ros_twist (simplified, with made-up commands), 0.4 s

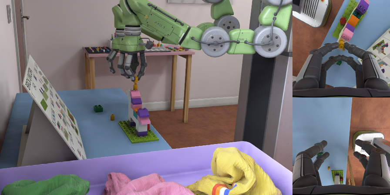R 438 -341 150, 0 0 -100, -100 3 0, 71, tips 18 -43 146, 18 44 147, -18 43 147, -18 -43 147. L 489 -35 188, 0 0 -100, 88 48 0, 9, tips 19 12 146, 18 -13 146, -18 -5 143, -18 5 142. Base. Camera 849 1069 460, -34 -90 -29, -94 35 3

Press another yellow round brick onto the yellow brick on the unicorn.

right_twist: {linear: {x: 0.000, y: 0.000, z: 0.000}, angular: {x: 0.00, y: 0.00, z: 0.00}}
right_gripper: {position: 0.071}
right_thumb: {thumb_x: 0.000, thumb_y: 0.000, thumb_z: 0.000}
right_index: {index_x: 0.000, index_y: 0.000, index_z: 0.000}
right_middle: {middle_x: 0.000, middle_y: 0.000, middle_z: 0.000}
right_ring: {ring_x: 0.000, ring_y: 0.000, ring_z: 0.000}
left_twist: {linear: {x: 0.001, y: -0.002, z: -0.013}, angular: {x: 0.00, y: 0.00, z: 0.00}}
left_gripper: {position: 0.000}
left_thumb: {thumb_x: 0.000, thumb_y: 0.000, thumb_z: 0.000}
left_index: {index_x: 0.000, index_y: 0.000, index_z: 0.000}
left_middle: {middle_x: 0.000, middle_y: 0.000, middle_z: 0.000}
left_ring: {ring_x: 0.000, ring_y: 0.000, ring_z: 0.000}
cmd_vel: {linear: {x: 0.000, y: 0.000}, angular: {z: 0.000}}
